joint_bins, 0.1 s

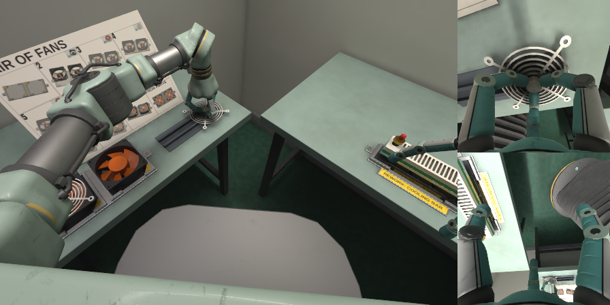R joints 110 80 -91 137 -117 125 91, 297 -356 195, 0 0 -100, -24 97 0, 142, tips 0 -82 147, 71 41 147, -71 41 147. L joints 76 14 -77 54 -141 109 -21, 632 129 16, 0 0 -100, 91 -41 0, 20, tips 0 18 131, 15 -8 132, -15 -8 132. Torso joints 318. Base. Camera 98 4 542, 57 5 -82, 8 -100 0

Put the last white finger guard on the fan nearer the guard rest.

128 128 128 128 128 128 128 255 128 128 128 128 128 128 128 128 128 129 128 128 129 128 129 128 9 128 128 128 128 128 128 128 128 128 128 128 128 128
